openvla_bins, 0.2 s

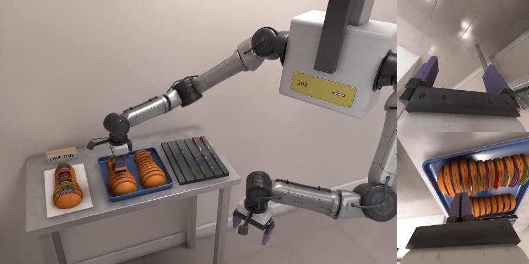R -303 122 1331, -4 85 52, -39 -49 78, 2. L 166 307 1069, -4 85 52, -78 -35 51, 94. Camera 917, 4 -85 -52

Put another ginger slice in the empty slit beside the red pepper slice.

128 134 131 128 128 128 12 128 128 128 128 128 128 255
